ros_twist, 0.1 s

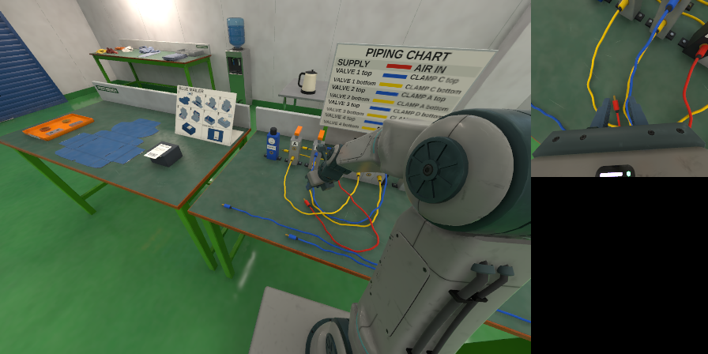R 520 123 102, 36 23 -91, 56 -83 1, 32. Base. Camera 3 173 607, 70 20 -69, 27 -96 0

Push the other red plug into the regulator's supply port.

twist: {linear: {x: -0.044, y: 0.014, z: -0.074}, angular: {x: 0.01, y: -0.05, z: 0.31}}
gripper: {position: 0.032}
cmd_vel: {linear: {x: 0.000, y: 0.000}, angular: {z: 0.00}}
